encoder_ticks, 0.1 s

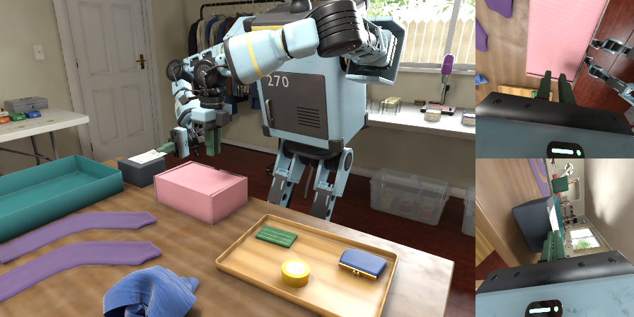R joints 66 68 -115 116 -66 -71 42, 423 -332 878, 99 10 -7, 7 3 100, 0. L joints 119 11 -113 87 104 -70 -13, 483 17 979, 0 -2 -100, -100 -10 0, 16. Torso joints 480. Base. Camera 1064 647 1277, -69 -64 -35, -68 74 -1
2803,2825,739,3371,1302,1242,2528,0,3398,2171,764,3035,3236,1253,1897,16,480,0,0,2048

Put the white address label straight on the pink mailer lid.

2807,2831,740,3379,1307,1248,2519,0,3398,2171,764,3036,3236,1253,1897,16,480,0,0,2048
